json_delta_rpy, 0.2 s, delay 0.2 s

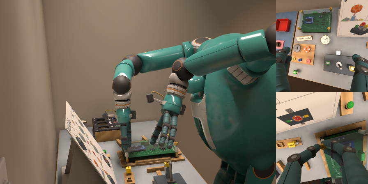R 432 25 86, 0 -2 -100, -20 -98 2, 6, tips 0 -12 145, 12 11 146, -12 11 146. L 377 424 202, 43 23 -87, 5 -97 -23, 126, tips 0 84 140, 12 -83 141, -12 -83 141. Base. Camera 611 1691 600, -14 -97 -18, -99 15 -7

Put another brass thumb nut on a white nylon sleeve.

{"right": {"position": {"x": -0.2, "y": 0.2, "z": -3.3}, "rotation": {"roll": -0.4, "pitch": 0.1, "yaw": 0.1}, "grip": 0.00}}
